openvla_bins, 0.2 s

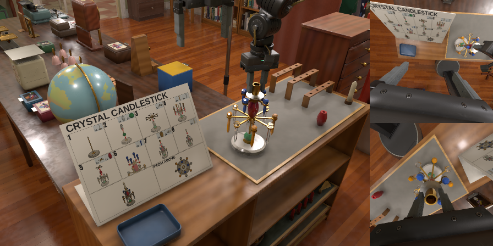R 234 -115 1019, 0 83 56, -96 16 -23, 36. L 43 -201 717, 1 83 56, 87 -28 40, 110. Camera 728, -1 -83 -56

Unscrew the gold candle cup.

128 128 128 128 199 176 82 128 128 128 128 128 128 255
